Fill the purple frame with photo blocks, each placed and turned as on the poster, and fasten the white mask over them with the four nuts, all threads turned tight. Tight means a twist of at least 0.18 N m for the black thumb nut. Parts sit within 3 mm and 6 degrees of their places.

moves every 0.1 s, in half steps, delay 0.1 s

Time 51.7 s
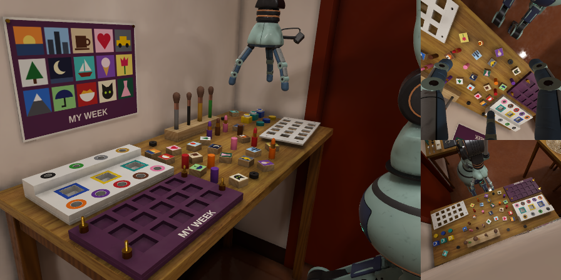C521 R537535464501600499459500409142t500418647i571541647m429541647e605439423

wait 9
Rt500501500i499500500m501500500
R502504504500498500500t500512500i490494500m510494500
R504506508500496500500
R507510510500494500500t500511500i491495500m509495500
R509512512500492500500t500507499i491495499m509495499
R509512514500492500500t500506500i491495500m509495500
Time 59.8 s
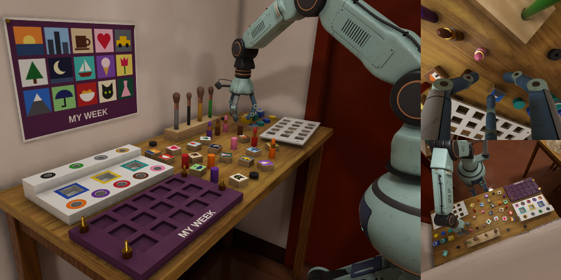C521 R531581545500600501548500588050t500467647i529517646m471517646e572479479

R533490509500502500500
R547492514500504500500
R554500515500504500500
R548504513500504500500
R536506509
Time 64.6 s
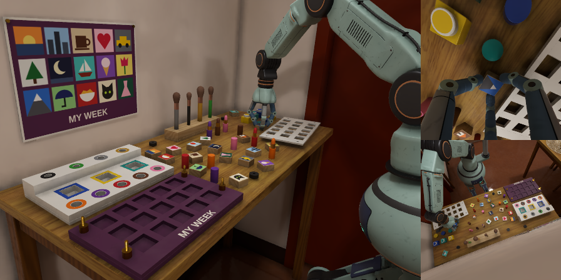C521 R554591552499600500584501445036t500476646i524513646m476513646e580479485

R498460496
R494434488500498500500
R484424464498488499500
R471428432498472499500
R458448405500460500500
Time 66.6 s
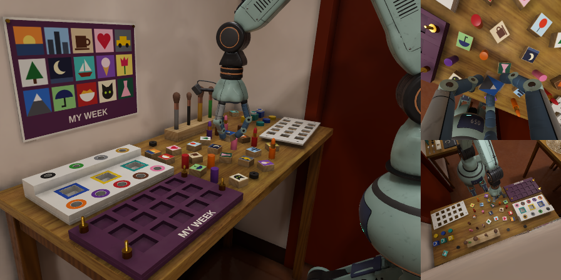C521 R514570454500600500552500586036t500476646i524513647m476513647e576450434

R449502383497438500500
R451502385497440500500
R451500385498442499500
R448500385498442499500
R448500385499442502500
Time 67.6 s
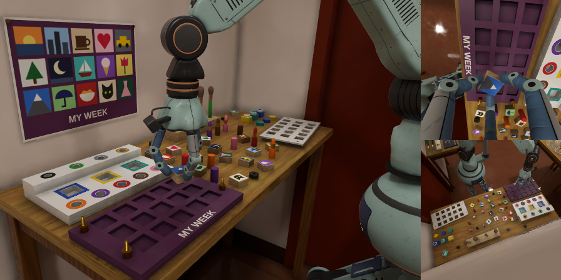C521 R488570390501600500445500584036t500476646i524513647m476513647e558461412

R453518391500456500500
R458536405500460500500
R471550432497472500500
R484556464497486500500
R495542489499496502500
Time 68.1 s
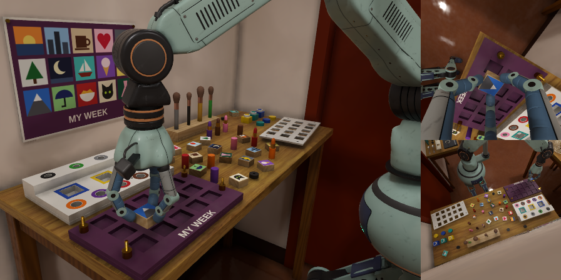C521 R477577363501600500418501557036t500476646i524513647m476513647e546476397

R498518499
hold
hold
R500502500
R499504504
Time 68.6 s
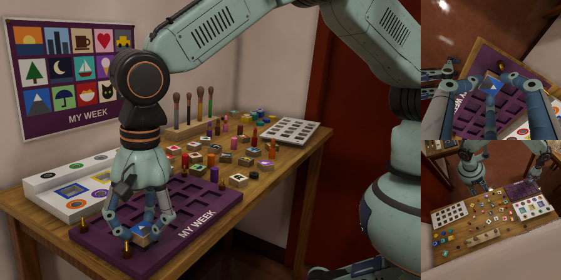C521 R477583362501600500417501555036t500476646i524513647m476513647e545479395

R498508506500502500500
R499510504
R499510502
R500510500
R500512500t500503499i492497497m508497497
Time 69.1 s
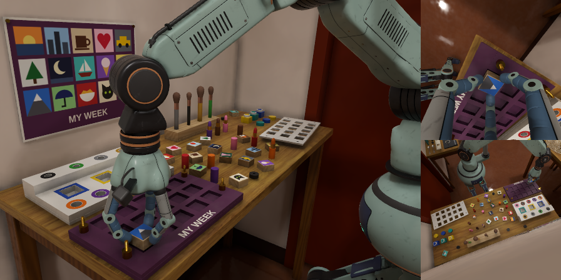C521 R476585362501600500417501556036t500476646i524513647m476513647e544480395

R500510500
R500506500
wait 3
Rt500501500i496499499m504499499
Rt500499500i501500500m499500500
Rt500498500i502501500m498501500
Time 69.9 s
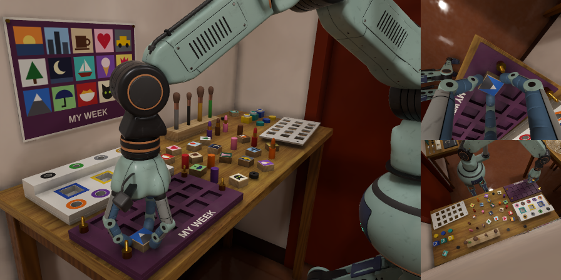C521 R476587362501600500417501556037t500476646i524513646m476513646e543481395

Rt500496500i504502500m496502500
Rt500494500i504503500m496503500
Rt500494500i503503500m497503500
Ri501502500m499502500
hold
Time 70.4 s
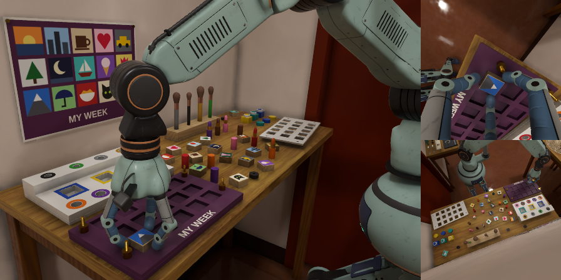C521 R476587362501600500417501556048t500469646i529516647m471516647e543480395

hold
hold
R500488500
R500472500
R505458516
R510450540
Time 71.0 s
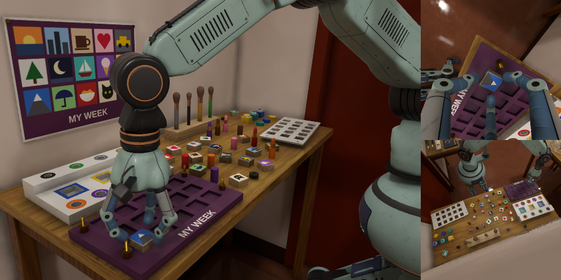C521 R477583363501600500417500556049t500468646i529516647m472516647e544479396

R518458570500498500500
R525478595
R528494607500496500500
R530500611
R529500613501496498500
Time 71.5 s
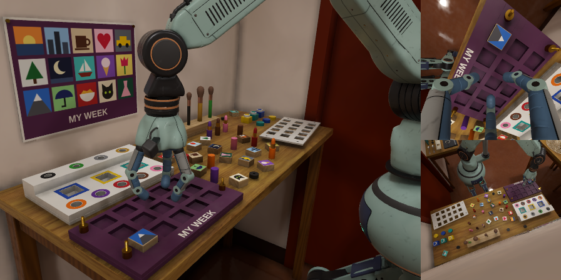C521 R482576386500600499416500554049t500468646i529516647m472516647e551468407

R528500610501496498500
R530500611503496500500
R530500611503496500500
R528500610500496500500
R528500610501496498500
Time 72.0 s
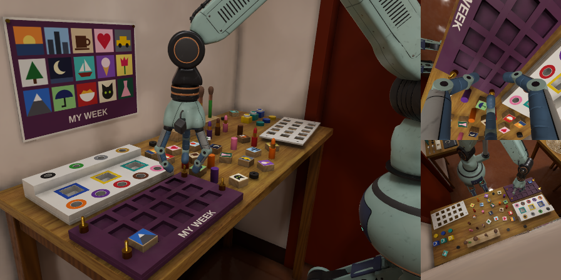C521 R490576417500600499414501551049t500468646i529516647m472516647e558461421

R528502605503496500500
R526508596
R521518573501498498500
R511528543
R503524520
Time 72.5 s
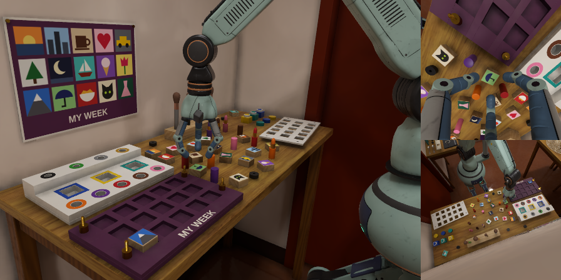C521 R496579441501600499412501548049t500468646i529516647m472516647e561459431

R502512507
hold
hold
R498502499
R498510499500498500500
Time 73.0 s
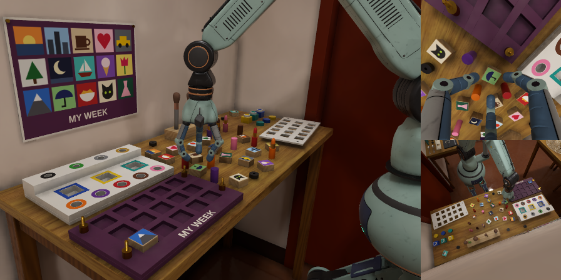C521 R496581443501600500412501548049t500468646i529516647m472516647e560461432

R501520498500496500500
R501530498500496500500
R500534500
R500530500
R502522501
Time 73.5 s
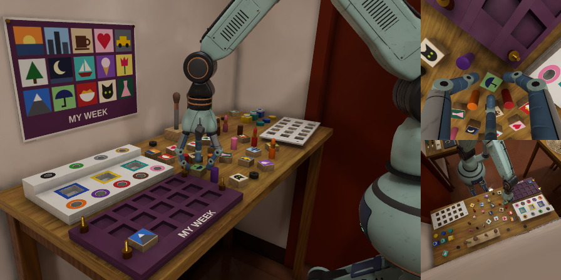C521 R496588443501600500411501546049t500468646i529516647m472516647e556463433

R502514501
R500504500
hold
hold
Rt500505500i495497500m505497500
Rt500501500i498499500m502499500
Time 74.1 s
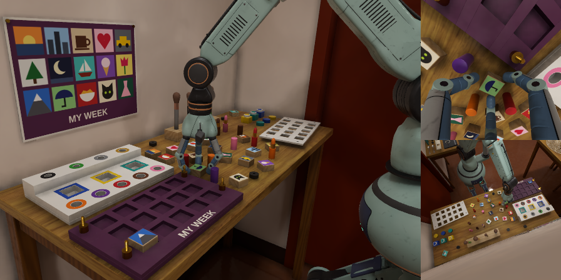C521 R497590443501600500411501546049t500468646i528516647m472516647e555465433

Rt500504499i494496498m506496498
Rt500504500i496497500m504497500
Ri496498500m504498500
Rt500503501i501501501m499501501
Rt500504501i501502500m499502500
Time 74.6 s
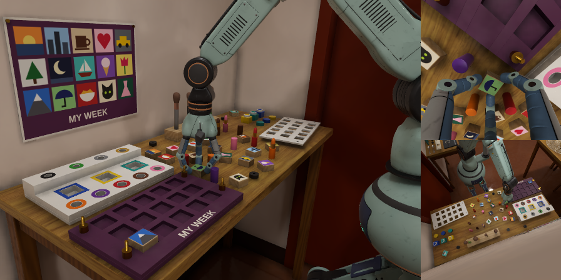C521 R496590443501600500411501546038t500474646i525513647m475513647e555465433

hold
Rt500502499i494497498m506497498
Rt500504498i490495497m510495497
R500498500
R500488500
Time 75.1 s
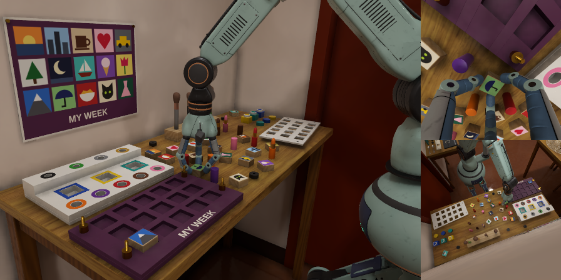C521 R496590443501600500411501546035t500477646i524513646m476513646e555465433

R500474497500498500500i492497498m508497498
R497450490500494500500
R495432479500488500500
R493432462500462500500
R490446446500436500500
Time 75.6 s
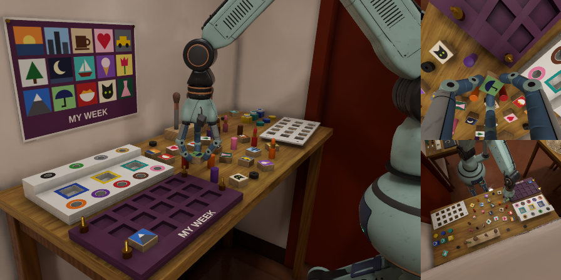C521 R496578439501600500408501538035t500477646i524513647m476513647e560460431

R486466438500424500500
R485480437500422500500
R486488438500422500500
R486494438500422500500
R488500439500424500500
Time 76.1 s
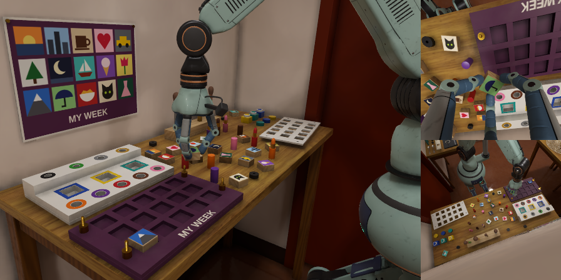C521 R493571424500600500403501474035t500477646i524513647m476513647e563457425

R488500442500424500500
R488500442500422500500
R490500443500422500500
R489500445500422500500
R489500445500424500500
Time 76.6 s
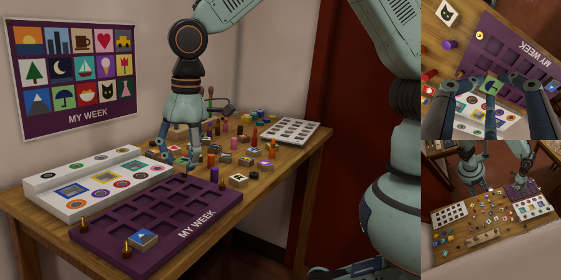C521 R490571406500600501453501412035t500477646i524513647m476513647e560459419

R488502442500424500500
R487502441499422502500
R488502442499422502500
R489504440500422500500
R487508436500422500500
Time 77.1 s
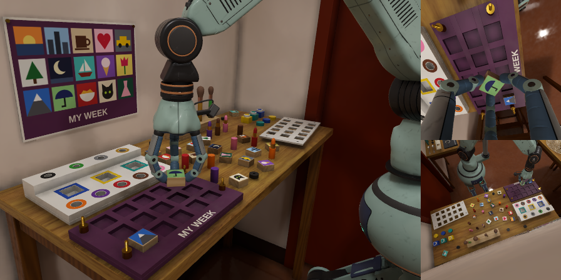C521 R487571390500600500525500403035t500477646i524513647m476513647e557461412

R486516435500424500500
R487528441502428501500
R491540448499434502500
R493546465499456502500
R496546485499482502500
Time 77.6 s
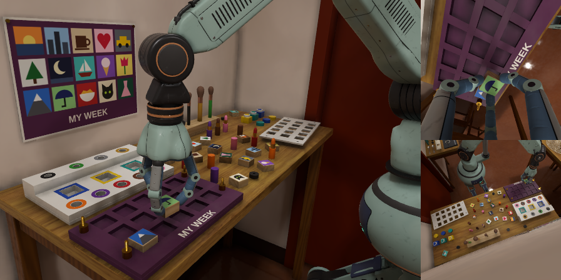C521 R484579374500600500580500440035t500477646i524513647m476513647e551468404

R499528494
R500510500500500500500
R500500500
hold
hold
R500502503500498500500
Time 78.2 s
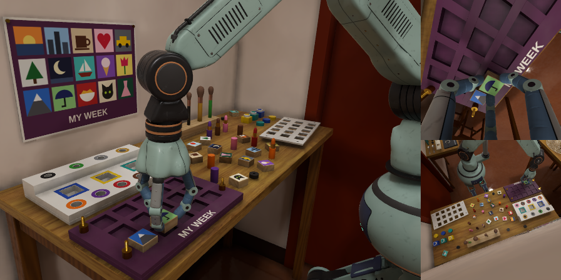C521 R483584373500600500582500443035t500477646i524513647m476513647e549471402

R500504503500496500500
R499506502
R500508500
R500508500
R500508500
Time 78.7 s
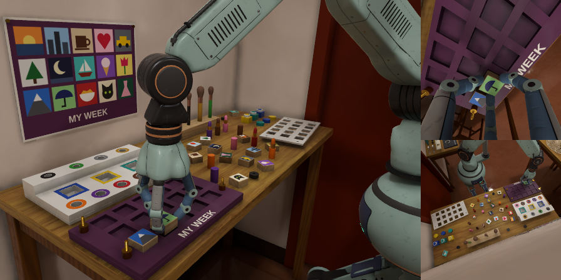C521 R483585373500600500583500445035t500477646i524513647m476513647e548472402

hold
R500502500
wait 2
Rt500501500i496498499m504498499
Rt500499500i499500500m501500500
Rt500498500i502501500m498501500
Rt500496500i504502500m496502500
Rt500493500i504503500m496503500
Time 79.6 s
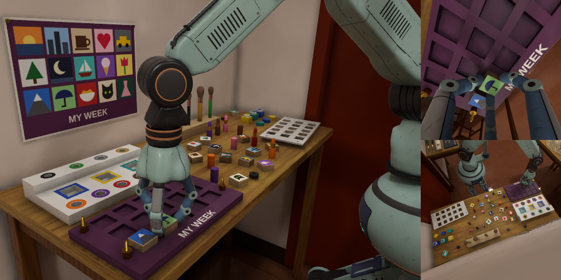C521 R483586373500600500583500445037t500476646i525513647m475513647e548472402

hold
Ri500501500m499502500
hold
R500500500
hold
R500500503
hold
